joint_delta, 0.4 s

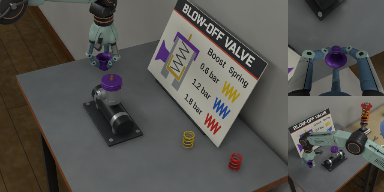R joints -16 54 51 -2 68 -93, 630 184 73, -1 0 -100, -34 94 0, 25, tips 0 -21 145, 18 11 145, -17 10 145. Torso joints 285. Base. Camera 92 -806 857, 45 63 -63, 83 -55 5

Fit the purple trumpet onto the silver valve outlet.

R501509485501507499485t500522488i472483481m528485481 B437493500
